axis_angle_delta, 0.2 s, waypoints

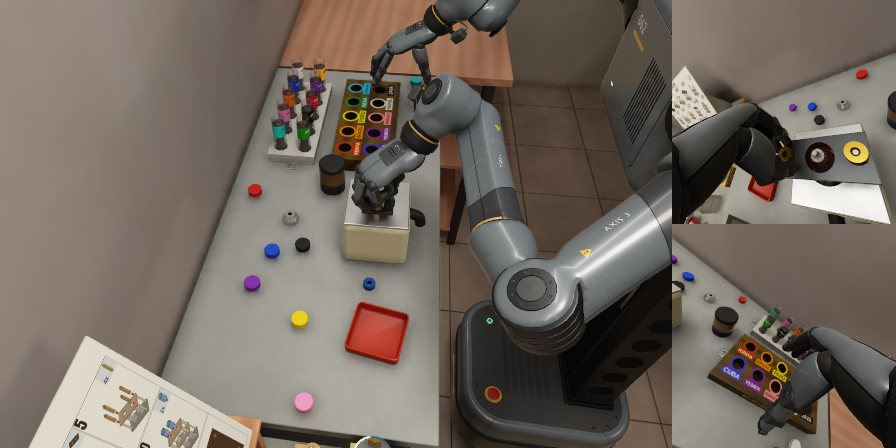R 490 -261 996, 0 0 -100, 100 -1 0, 96, tips 17 -13 122, 29 106 123, 6 107 125, -18 107 121. L 508 92 978, 0 -1 -100, -86 -52 0, 21, tips 15 -27 123, 25 -64 124, 6 -64 125, -14 -42 57. Base. Camera 472 717 1642, 12 -64 -76, -99 -16 -2

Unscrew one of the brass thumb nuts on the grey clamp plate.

right position: 0.0 0.0 0.0
left position: 0.1 0.1 0.3; rotation: 0.03 0.02 -1.00 16.4; gripper: 2.3; thumb: 0.0 0.1 0.0; index: 0.0 -0.1 0.0; middle: 0.0 0.0 0.0; ring: 0.0 0.1 0.1
base: 0.0 0.0 0.0
